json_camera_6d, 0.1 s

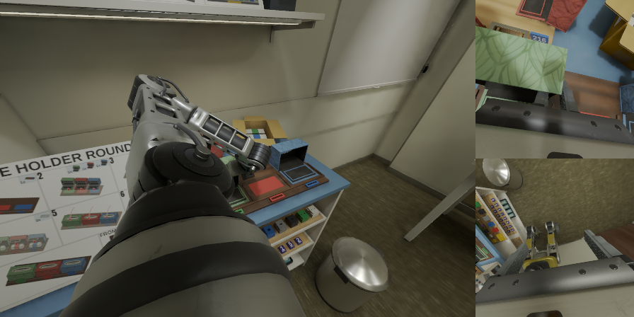R 352 156 -140, 0 81 58, 31 55 -77, 110. L -5 48 641, -28 26 92, 90 -25 35, 20. Base. Head 72 35. Camera 475, 0 -81 -58
{"right": {"position": [0.352, 0.156, -0.140], "rotation": [0.949, -0.182, 0.255, 0.314, 0.551, -0.773], "gripper": 0.110}, "left": {"position": [-0.005, 0.048, 0.641], "rotation": [-0.319, -0.934, 0.163, 0.904, -0.248, 0.348], "gripper": 0.020}, "base": [0.000, 0.000, 0.000], "head": [1.251, 0.619]}

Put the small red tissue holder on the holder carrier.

{"right": {"position": [0.352, 0.156, -0.140], "rotation": [0.949, -0.182, 0.255, 0.314, 0.551, -0.773], "gripper": 0.110}, "left": {"position": [-0.002, 0.046, 0.631], "rotation": [-0.318, -0.934, 0.164, 0.904, -0.247, 0.349], "gripper": 0.020}, "base": [0.000, 0.000, 0.000], "head": [1.251, 0.619]}
